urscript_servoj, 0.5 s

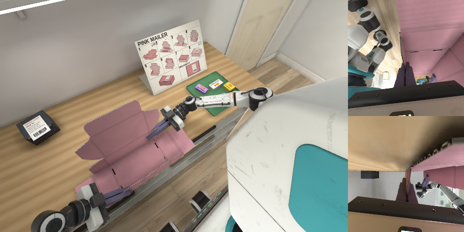R joints 71 47 -98 82 -7 46 -102, 504 -51 54, 7 97 -24, -99 10 14, 2. L joints 23 53 -23 115 98 -83 123, 370 150 44, -7 -70 -71, 99 -10 1, 3. Torso joints 293. Base. Camera 189 92 744, 40 -38 -84, -65 -76 3
servoj([1.2357, 0.8248, -1.7184, 1.4386, -0.1272, 0.8020, -1.7750]) # right
rq_move(250) # right
servoj([0.3945, 0.9246, -0.3971, 2.0086, 1.7185, -1.4472, 2.1432]) # left
rq_move(250) # left
set_torso([0.293])
set_base([0.000, 0.000, 0.0000])

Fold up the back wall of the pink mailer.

servoj([1.1805, 0.8427, -1.6755, 1.4709, -0.1555, 0.7525, -1.9083]) # right
rq_move(255) # right
servoj([0.4033, 0.9225, -0.3983, 2.0038, 1.7262, -1.4554, 2.1521]) # left
rq_move(255) # left
set_base([0.000, 0.000, -0.0001])
